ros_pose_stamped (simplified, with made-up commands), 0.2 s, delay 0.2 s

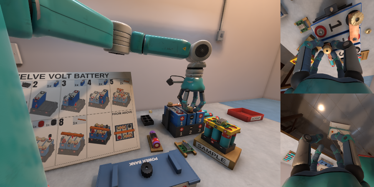R 350 -375 282, -1 0 -100, -82 57 0, 31, tips 0 -23 124, 22 0 123, 0 22 123, -22 0 123. L 544 186 121, 0 0 -100, 12 99 0, 31, tips 0 22 123, 22 0 123, 0 -22 124, -22 0 123. Base. Head 46 14. Camera 142 67 274, 67 70 -25, 72 -70 0
right_pose: {position: {x: 0.3498, y: -0.3752, z: 0.2823}, orientation: {x: 0.461, y: -0.887, z: -0.001, w: 0.003}}
right_gripper: {position: 0.0309}
right_thumb: {thumb_x: 0.0000, thumb_y: -0.0226, thumb_z: 0.1237}
right_index: {index_x: 0.0218, index_y: 0.0000, index_z: 0.1232}
right_middle: {middle_x: 0.0000, middle_y: 0.0217, middle_z: 0.1231}
right_ring: {ring_x: -0.0220, ring_y: 0.0000, ring_z: 0.1233}
left_pose: {position: {x: 0.5438, y: 0.1860, z: 0.1207}, orientation: {x: 0.058, y: 0.998, z: 0.000, w: 0.000}}
left_gripper: {position: 0.0308}
left_thumb: {thumb_x: 0.0000, thumb_y: 0.0221, thumb_z: 0.1232}
left_index: {index_x: 0.0216, index_y: 0.0000, index_z: 0.1226}
left_middle: {middle_x: 0.0000, middle_y: -0.0220, middle_z: 0.1235}
left_ring: {ring_x: -0.0222, ring_y: 0.0000, ring_z: 0.1227}
base: {forward: 0.0000, left: 0.0000, turn_left: 0.000}
head: {pan: 0.801, tilt: 0.249}

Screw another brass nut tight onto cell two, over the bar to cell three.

right_pose: {position: {x: 0.3500, y: -0.3751, z: 0.2830}, orientation: {x: 0.461, y: -0.887, z: -0.001, w: 0.002}}
right_thumb: {thumb_x: 0.0000, thumb_y: -0.0227, thumb_z: 0.1237}
right_index: {index_x: 0.0220, index_y: 0.0000, index_z: 0.1235}
right_middle: {middle_x: 0.0000, middle_y: 0.0220, middle_z: 0.1232}
right_ring: {ring_x: -0.0223, ring_y: 0.0000, ring_z: 0.1234}
left_pose: {position: {x: 0.5438, y: 0.1853, z: 0.1219}, orientation: {x: -0.222, y: 0.975, z: 0.000, w: 0.000}}
left_gripper: {position: 0.0304}
left_index: {index_x: 0.0217, index_y: 0.0000, index_z: 0.1226}
left_middle: {middle_x: 0.0000, middle_y: -0.0219, middle_z: 0.1236}
left_ring: {ring_x: -0.0223, ring_y: 0.0000, ring_z: 0.1227}
